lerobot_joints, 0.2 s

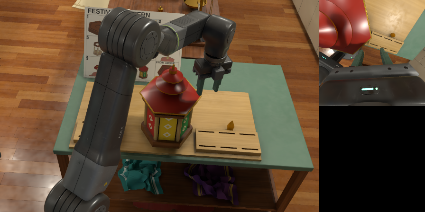R joints 3 36 67 0 77 125, 606 -93 262, -1 1 -100, 79 -61 -1, 49. Torso joints 442. Base. Camera -237 -355 1039, 63 32 -71, 51 -86 6
{"j1.pos": 3.0, "j2.pos": 36.0, "j3.pos": 67.5, "j4.pos": 0.4, "j5.pos": 76.9, "j6.pos": 124.7, "grip.pos": 45, "t1.pos": 441.5, "forward.pos": 0.0, "left.pos": 0.0, "turn_left.pos": 0.0}

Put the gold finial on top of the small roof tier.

{"j1.pos": 5.3, "j2.pos": 41.6, "j3.pos": 64.6, "j4.pos": -0.1, "j5.pos": 73.8, "j6.pos": 129.1, "grip.pos": 45, "t1.pos": 441.5, "forward.pos": -0.1, "left.pos": 0.1, "turn_left.pos": 0.0}
